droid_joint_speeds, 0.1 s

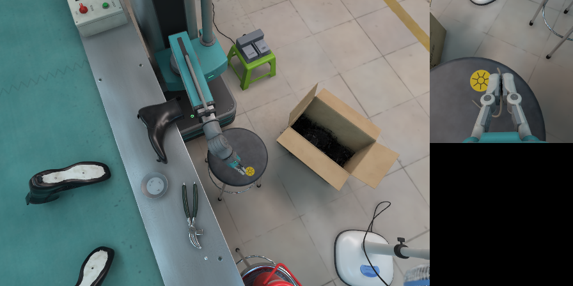R joints 4 13 13 32 -51 135, 682 33 551, 66 36 -66, 49 -87 0, 1. Torso joints 180. Camera 864 -187 1745, -29 13 -95, 40 92 0

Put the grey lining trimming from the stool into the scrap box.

[-0.07, -0.006, -0.006, 0.51, 0.22, 0.02, 1.00, 0.000]
